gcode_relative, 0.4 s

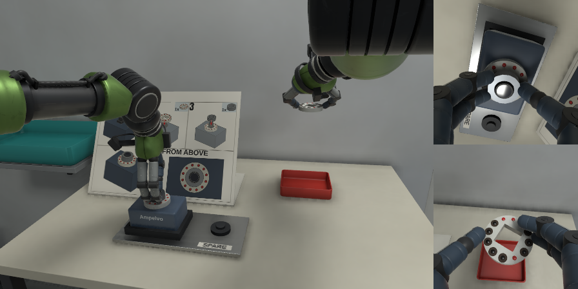R 766 -228 245, 80 1 -60, 11 -99 12, 44, tips 0 -32 145, 12 22 145, -12 37 147. L 536 96 97, -1 1 -100, 99 17 -1, 26, tips 0 22 145, 12 -21 146, -12 -23 146. Base. Camera -17 -187 419, 91 23 -34, 23 -97 -5

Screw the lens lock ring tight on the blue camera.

T1 G91 G1 X0.0 Y0.0 Z0.0 A0.0 B0.0 C0.0 S29.1
T2 G91 G1 X0.8 Y-0.3 Z0.1 A0.1 B-0.3 C-8.7 S11.6
T2 M100 (thumb) 0.0 1.8 1.8
T2 M100 (index) 0.0 -2.4 0.9
T2 M100 (middle) 0.0 -1.7 0.8
